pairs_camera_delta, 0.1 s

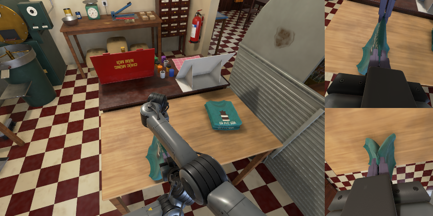R -22 119 787, 0 70 72, 96 -20 19, 7. L 18 215 685, -24 -21 95, 96 -20 20, 7. Base. Head -16 46. Camera 1638, 0 -69 -72

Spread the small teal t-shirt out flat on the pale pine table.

R: position x=+0 y=-13 z=-14 rotation rx=+0.0 ry=-0.1 rz=+0.0 grip=-3 | L: position x=+0 y=-13 z=-14 rotation rx=+0.1 ry=-0.1 rz=+0.1 grip=-2
